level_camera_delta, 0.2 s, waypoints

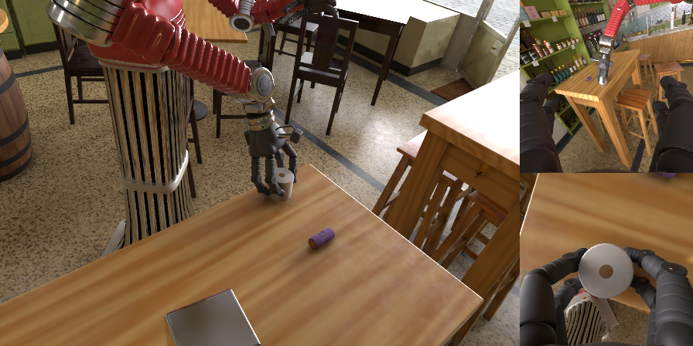R 101 593 675, 36 91 -22, -53 0 -85, 39, tips 19 -27 146, 18 27 146, -18 29 146, -18 -29 146. L 185 372 1202, -31 7 -95, -89 32 32, 126, tips 18 74 147, 18 -74 147, -18 -74 147, -18 74 147. Camera 1723, 6 64 77, 100 -9 0

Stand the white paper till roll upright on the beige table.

R500501500500500500501t500499500i500501500m500501500r500499500 L500500500
